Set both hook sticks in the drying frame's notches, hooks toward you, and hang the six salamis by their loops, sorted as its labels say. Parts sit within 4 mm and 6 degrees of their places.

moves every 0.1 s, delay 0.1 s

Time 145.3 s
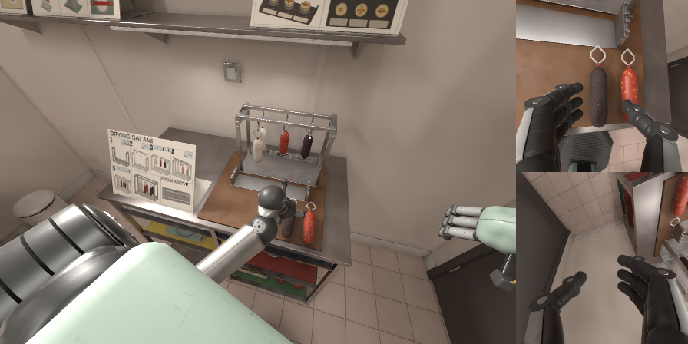C546 R614600301527587541416501554045t500468645i523531646m500531647r477531646e633520212 L528658353532587538592481466057t500538645i523464647m500463647r477463647e449641277

L504509505496498506500
L505512508494498509500
L506515509492498511500
L506517510492497511500
L506517509494497509500
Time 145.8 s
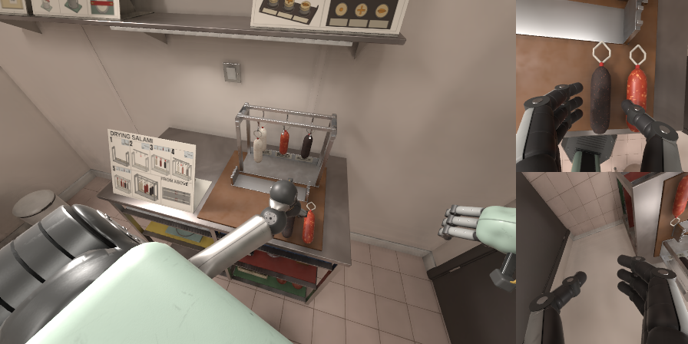C546 R614600301527587541416501554045t500468645i523531646m500531647r477531646e633519212 L531664356519593531595491470057t500538645i523464647m500463647r477463647e453639289

L504516506495498506500
L502514504497499504500
L500513503498500502500
L500509502499500501500
L499506501
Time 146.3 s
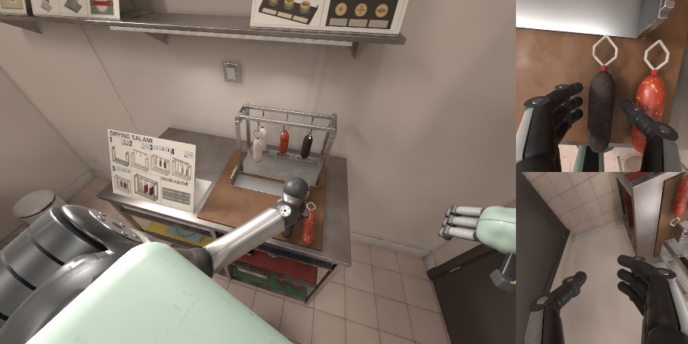C546 R613600301527587541416501554045t500468645i523531646m500531647r477531646e632519212 L533673360507597523597499474057t500538645i523464647m500463647r477463647e460637295

hold
L499501499
hold
hold
Lt500498500i500502500m500502500r500502500
Lt500495500i500505500m500505500r500505500
